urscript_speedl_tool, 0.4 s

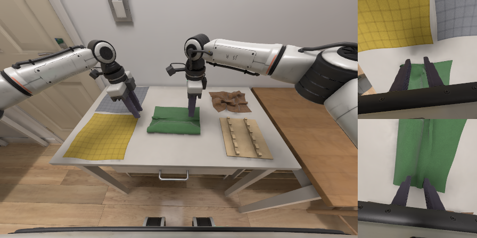R 55 380 393, 0 100 -1, 2 1 100, 34. L -188 388 391, 17 98 -1, 2 0 100, 34. Base. Head 0 48. Camera 1261, 0 74 67, 100 0 0

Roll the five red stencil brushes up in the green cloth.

speedl(in_tool([-0.043, 0.017, 0.030, 0.00, 0.00, 0.00]), a=5) # right
rq_move(187) # right
speedl(in_tool([-0.109, 0.023, 0.035, -0.01, 0.29, 0.00]), a=5) # left
rq_move(186) # left
set_base([0.000, 0.000, 0.000])
set_head([0.00, 0.00])
